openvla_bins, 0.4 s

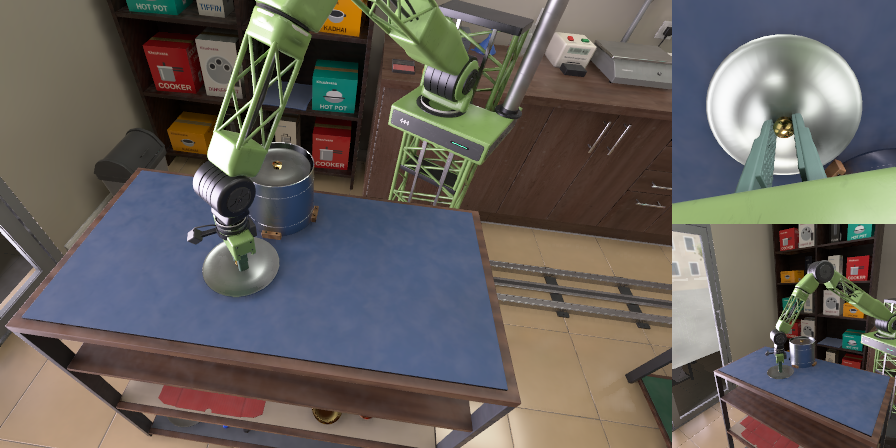R -228 98 849, -6 69 72, -56 -63 55, 22. Base. Camera 1610, 6 -69 -72

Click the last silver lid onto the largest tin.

130 109 108 128 128 128 32 128 128 128
